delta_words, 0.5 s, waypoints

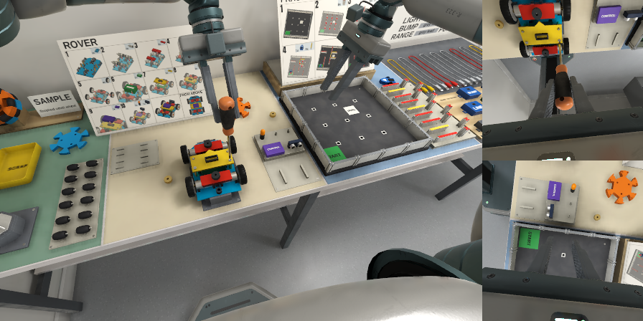R 258 407 557, -29 95 -8, -27 0 96, 40. L -33 348 387, 19 82 -54, 94 2 35, 33. Base. Camera 586, 0 80 60, 100 0 0

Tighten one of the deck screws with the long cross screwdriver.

R right 0 tipaway 0 L down 11 close 32 B500500500
